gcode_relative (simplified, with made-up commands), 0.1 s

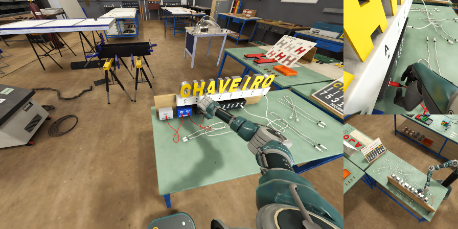R 674 -362 62, 52 20 -83, -10 -95 -30, 11, tips 17 29 107, 18 65 108, 6 44 74, -10 40 66, -21 38 59. Base. Head -11 46. Camera 134 -21 667, 68 -14 -72, -20 -98 0

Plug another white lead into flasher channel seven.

G91 G1 X-13.8 Y1.1 Z11.6 A0.0 B0.0 C0.0 S11.3
